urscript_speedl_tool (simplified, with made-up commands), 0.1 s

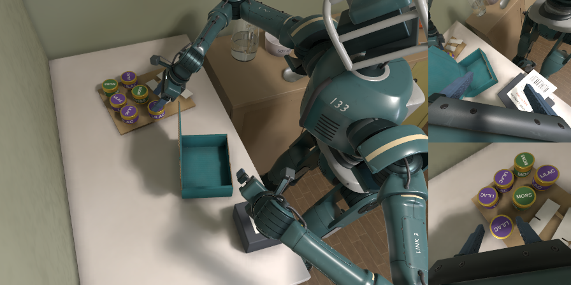R -161 879 824, -57 82 -2, -2 1 100, 68. L 141 787 438, 0 70 71, 72 49 -48, 110. Base. Camera 961, 3 80 59, 100 -4 0

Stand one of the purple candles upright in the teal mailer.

right: speedl(in_tool([-0.046, 0.008, 0.067, 0.00, 0.00, 0.00]), a=5)
right: rq_move(97)
left: speedl(in_tool([0.000, 0.000, 0.000, 0.00, 0.00, 0.00]), a=5)
left: rq_move(0)
set_base([0.000, 0.000, 0.00])
